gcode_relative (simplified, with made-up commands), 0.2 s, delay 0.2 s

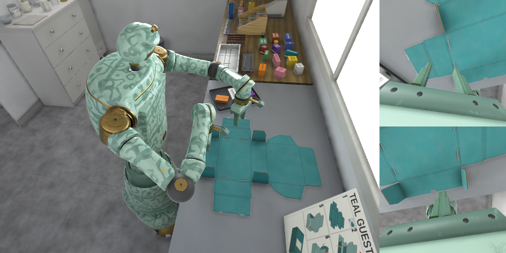R 392 -99 119, 5 1 -100, 3 -100 -1, 0. L 519 104 113, -1 0 -100, -47 -88 1, 51. Base. Camera 509 -737 927, -20 67 -72, 98 21 -7

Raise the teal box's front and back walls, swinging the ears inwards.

T1 G91 G1 X-18.0 Y46.4 Z-4.2 A0.1 B-1.6 C-0.1 S0.4
T2 G91 G1 X25.7 Y-5.7 Z-0.1 A0.0 B0.1 C-14.6 S77.2
